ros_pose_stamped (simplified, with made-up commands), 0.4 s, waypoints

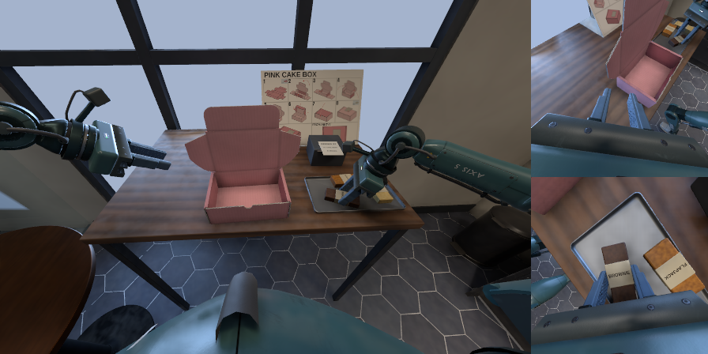R 444 -280 865, 14 30 -94, 90 -44 -1, 40. L 471 197 1014, 44 -62 -65, -87 -46 -14, 30. Base. Head -6 42. Camera 112 -9 1261, 74 -8 -67, -11 -99 0
right_pose: {position: {x: 0.4436, y: -0.2803, z: 0.8655}, orientation: {x: -0.836, y: -0.522, z: -0.143, w: 0.092}}
right_gripper: {position: 0.0402}
left_pose: {position: {x: 0.4714, y: 0.1970, z: 1.0145}, orientation: {x: 0.763, y: -0.493, z: 0.387, w: 0.156}}
left_gripper: {position: 0.0304}
base: {forward: 0.0000, left: 0.0000, turn_left: 0.000}
head: {pan: -0.106, tilt: 0.732}

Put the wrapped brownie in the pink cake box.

right_pose: {position: {x: 0.4439, y: -0.2772, z: 0.8916}, orientation: {x: -0.841, y: -0.514, z: -0.144, w: 0.091}}
right_gripper: {position: 0.0381}
base: {forward: -0.0001, left: 0.0002, turn_left: 0.000}
